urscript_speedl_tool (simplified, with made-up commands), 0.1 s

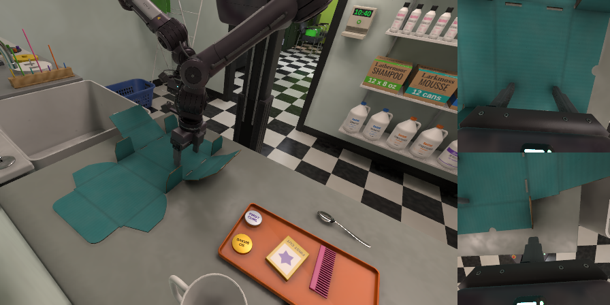R -150 420 762, -7 99 -11, -84 0 55, 0. L -97 459 551, -12 99 8, 54 0 84, 80. Base. Camera 475, 6 62 78, 100 -9 0

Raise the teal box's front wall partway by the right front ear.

right: speedl(in_tool([-0.010, 0.003, 0.041, 0.00, 0.00, 0.00]), a=5)
right: rq_move(252)
left: speedl(in_tool([0.000, 0.000, 0.000, 0.00, 0.00, 0.00]), a=5)
left: rq_move(70)
set_base([0.000, 0.000, 0.00])
